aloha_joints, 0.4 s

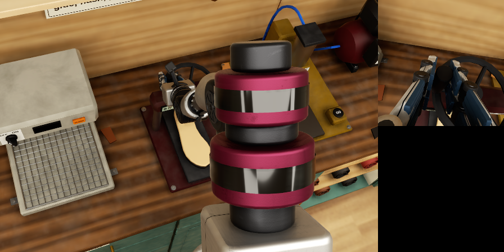R joints 3 46 112 3 -28 -2, 664 -45 287, 77 -8 -63, -9 -100 1, 21. Torso joints 305. Camera -44 294 1430, 41 -26 -87, -35 -93 11
[0.061, 0.796, 1.949, 0.059, -0.488, -0.037, 0.18, 0.305]

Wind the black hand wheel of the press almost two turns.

[0.128, 0.925, 1.643, -0.010, -0.337, 0.008, 0.11, 0.305]
